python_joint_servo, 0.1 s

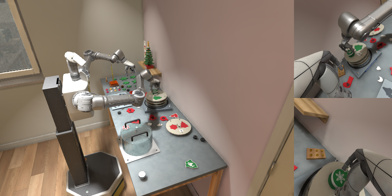R joints 78 7 -64 70 39 -78 64, 737 167 952, 0 -1 -100, 98 20 0, 35, tips 12 13 134, 16 80 135, 7 47 72, -11 45 64. L joints 50 92 -36 134 82 -62 36, 545 321 1082, 0 0 -100, -90 43 0, 43, tips 12 -10 134, 16 -91 135, 7 -47 80, -11 -44 71. Torso joints 692. Base. Camera 144 -1329 1845, 27 81 -52, 94 -34 -3
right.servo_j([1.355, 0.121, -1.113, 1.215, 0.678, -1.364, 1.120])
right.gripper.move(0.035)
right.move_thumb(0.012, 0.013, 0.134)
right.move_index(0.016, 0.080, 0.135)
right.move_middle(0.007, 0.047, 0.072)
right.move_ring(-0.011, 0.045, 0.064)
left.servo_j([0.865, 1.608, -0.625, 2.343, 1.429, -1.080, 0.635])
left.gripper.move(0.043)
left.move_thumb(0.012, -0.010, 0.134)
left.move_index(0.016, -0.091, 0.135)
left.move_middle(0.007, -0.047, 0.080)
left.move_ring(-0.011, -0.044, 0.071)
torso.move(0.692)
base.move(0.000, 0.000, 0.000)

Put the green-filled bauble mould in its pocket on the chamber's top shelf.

right.servo_j([1.355, 0.113, -1.113, 1.204, 0.673, -1.360, 1.130])
right.gripper.move(0.020)
right.move_thumb(0.012, 0.019, 0.133)
right.move_index(0.016, 0.074, 0.135)
left.move_thumb(0.011, -0.009, 0.134)
